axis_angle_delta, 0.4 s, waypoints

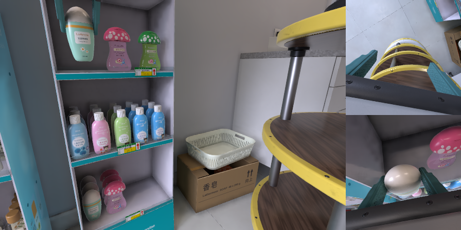R 793 -51 922, 47 -48 -74, -71 -70 0, 68. L 361 120 1060, 0 0 -100, 0 -100 0, 110. Camera 412 405 824, 23 -93 -28, -97 -24 1

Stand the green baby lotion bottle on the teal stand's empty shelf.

right position: 4.6 -4.0 -1.5; rotation: 0.55 -0.78 -0.28 0.3; gripper: 6.2
left position: 0.0 -0.1 0.0
